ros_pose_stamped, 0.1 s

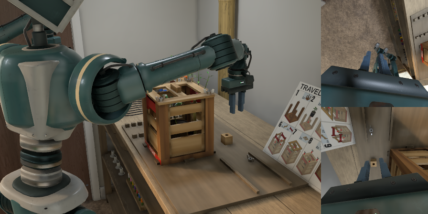R 580 -332 188, 1 0 -100, -92 40 -1, 28. L 315 380 328, 0 -1 -100, 30 -96 0, 22. Base. Camera -556 -861 638, 75 58 -33, 60 -80 -4
right_pose: {position: {x: 0.5801, y: -0.3324, z: 0.1877}, orientation: {x: -0.547, y: 0.837, z: -0.001, w: 0.005}}
right_gripper: {position: 0.0280}
left_pose: {position: {x: 0.3153, y: 0.3799, z: 0.3281}, orientation: {x: 0.989, y: 0.150, z: -0.003, w: 0.002}}
left_gripper: {position: 0.0225}
base: {forward: 0.0000, left: 0.0000, turn_left: 0.000}

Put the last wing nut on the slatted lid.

right_pose: {position: {x: 0.5677, y: -0.3541, z: 0.1567}, orientation: {x: -0.514, y: 0.858, z: -0.001, w: 0.005}}
left_pose: {position: {x: 0.3155, y: 0.3797, z: 0.3282}, orientation: {x: 0.989, y: 0.150, z: -0.003, w: 0.002}}
base: {forward: 0.0000, left: -0.0001, turn_left: 0.000}
